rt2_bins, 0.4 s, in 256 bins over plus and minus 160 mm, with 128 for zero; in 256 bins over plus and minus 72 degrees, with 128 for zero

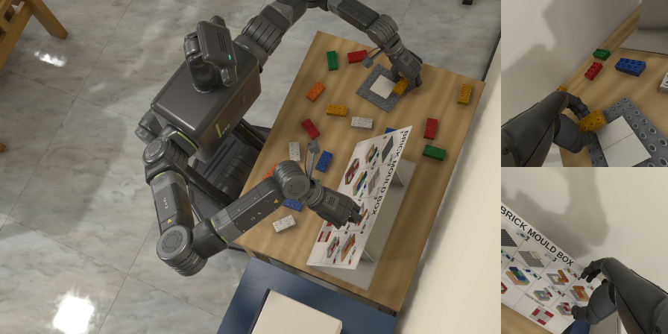R 510 -81 312, 0 0 -100, 97 26 0, 54, tips 15 12 124, 23 81 125, 6 81 125, -10 40 66, -22 39 59. L 399 448 31, 0 -2 -100, -100 3 0, 25, tips 15 -26 124, 24 -66 125, 6 -67 125, -10 -42 56, -22 -42 51. Base. Camera 752 -407 1801, -31 19 -93, 79 59 -15

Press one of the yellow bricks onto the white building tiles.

0 128 128 128 128 128 128 111 128 128 128 128 128 128 128 128 128 128 128 128 128 128 128 127 128 122 128 128 128 227 128 128 128 128 128 128 128 128 128 128 128 128 128 128 128 128 128 128
